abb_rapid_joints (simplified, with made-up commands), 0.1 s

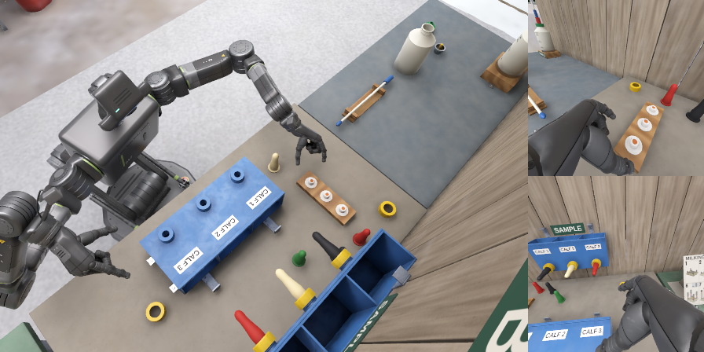R joints 132 68 -47 109 89 -108 89, 439 -322 354, 38 52 -77, 81 -59 0, 72, tips 15 -12 123, 15 106 124, 6 44 75, -10 40 67, -21 39 60. L joints 115 58 -88 97 -119 58 -81, 692 278 102, 40 -50 -77, -78 -63 0, 55, tips 15 1 125, 16 -94 126, 6 -43 74, -10 -40 66, -22 -39 60. Torso joints 113. Base. Camera 798 -343 1150, -19 41 -89, 87 49 4
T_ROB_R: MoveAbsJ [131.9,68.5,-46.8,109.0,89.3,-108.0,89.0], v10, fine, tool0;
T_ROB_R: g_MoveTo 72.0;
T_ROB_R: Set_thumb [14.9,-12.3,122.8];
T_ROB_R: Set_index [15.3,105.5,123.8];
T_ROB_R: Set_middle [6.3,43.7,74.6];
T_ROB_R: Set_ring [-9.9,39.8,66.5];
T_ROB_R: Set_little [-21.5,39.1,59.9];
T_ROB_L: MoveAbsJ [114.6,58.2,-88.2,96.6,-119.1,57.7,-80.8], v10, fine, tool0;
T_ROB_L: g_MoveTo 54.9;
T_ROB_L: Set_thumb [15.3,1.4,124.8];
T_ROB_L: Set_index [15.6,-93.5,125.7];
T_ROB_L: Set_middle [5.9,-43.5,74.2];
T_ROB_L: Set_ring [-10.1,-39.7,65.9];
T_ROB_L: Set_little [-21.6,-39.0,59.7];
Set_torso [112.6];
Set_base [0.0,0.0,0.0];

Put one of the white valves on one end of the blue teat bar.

T_ROB_R: g_MoveTo 71.6;
T_ROB_R: Set_thumb [14.9,-12.5,122.7];
T_ROB_R: Set_index [15.4,105.0,124.2];
T_ROB_R: Set_middle [6.3,43.4,74.5];
T_ROB_R: Set_ring [-10.2,39.7,66.4];
T_ROB_R: Set_little [-21.2,38.8,59.7];
T_ROB_L: MoveAbsJ [112.3,58.3,-88.8,97.1,-121.7,55.9,-78.8], v150, fine, tool0;
T_ROB_L: g_MoveTo 42.6;
T_ROB_L: Set_thumb [15.3,-8.6,124.8];
T_ROB_L: Set_index [15.6,-83.5,125.7];
T_ROB_L: Set_middle [5.9,-43.5,74.1];
T_ROB_L: Set_ring [-10.2,-39.8,65.7];
T_ROB_L: Set_little [-21.1,-39.2,59.6];
